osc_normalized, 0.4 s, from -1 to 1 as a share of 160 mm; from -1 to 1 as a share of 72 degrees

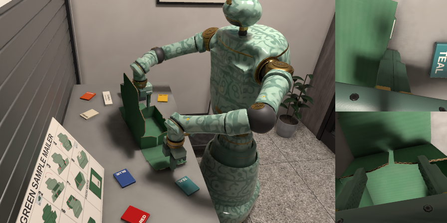R 522 -148 82, 0 0 -100, -100 -4 0, 74. L 515 239 24, 0 -4 -100, -2 100 -4, 0. Base. Camera 887 953 790, -36 -77 -53, -92 40 5

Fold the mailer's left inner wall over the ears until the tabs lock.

[0.000, 0.000, 0.000, 0.000, 0.000, 0.000, -0.37, -0.001, -0.124, 0.150, -0.142, -0.002, 0.002, 0.91, 0.000, 0.000, 0.000]
